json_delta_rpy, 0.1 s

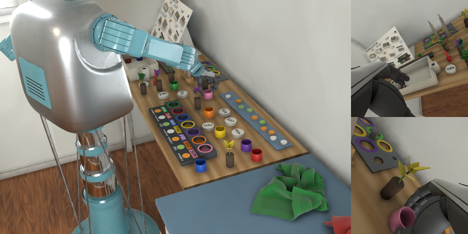R 595 -88 33, 0 -1 -100, 99 -17 0, 39, tips 15 20 124, 21 74 125, 4 74 125. L 310 388 276, 0 0 -100, -100 0 0, 96, tips 15 12 123, 21 -106 124, 4 -106 125. Base. Camera -688 -1311 983, 56 64 -52, 72 -69 -8

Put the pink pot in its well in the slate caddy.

{"right": {"grip": 0.33, "thumb": {"thumb_x": 0.1, "thumb_y": 1.2, "thumb_z": 0.0}, "index": {"index_x": 0.0, "index_y": -1.7, "index_z": 0.0}, "middle": {"middle_x": 0.0, "middle_y": -2.7, "middle_z": 0.0}}}
